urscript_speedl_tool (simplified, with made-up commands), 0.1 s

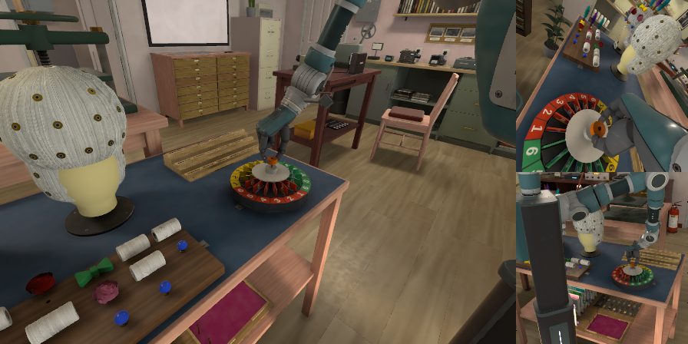R 49 304 612, 0 100 0, -90 0 -43, 13, tips 15 26 124, 16 64 125, 7 45 62, -10 43 56, -22 41 51. Base. Camera 414, 2 50 87, 100 -4 0

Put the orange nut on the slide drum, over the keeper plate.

speedl(in_tool([0.001, 0.000, 0.015, 0.00, 0.00, 0.00]), a=5)
rq_move(255)
set_thumb([0.000, 0.000, 0.000])
set_index([0.000, 0.000, 0.000])
set_middle([0.000, 0.000, 0.000])
set_ring([0.000, 0.000, 0.000])
set_little([0.000, 0.000, 0.000])
set_base([0.000, 0.000, 0.00])
